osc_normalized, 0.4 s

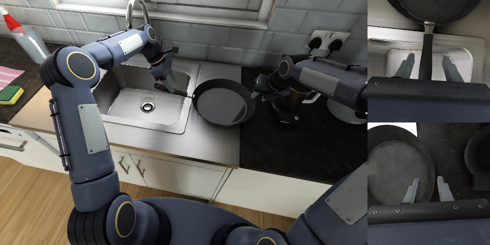R 595 -182 111, 36 13 -92, 0 -99 -14, 34. L 606 176 101, 0 -44 -90, -100 -1 1, 56. Camera 45 15 630, 57 12 -81, 20 -98 0

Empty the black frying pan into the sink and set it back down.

[0.066, 0.014, -0.351, 0.000, 0.000, 0.000, 0.39, -0.001, -0.160, -0.305, 0.000, 0.000, 0.000, -0.02]
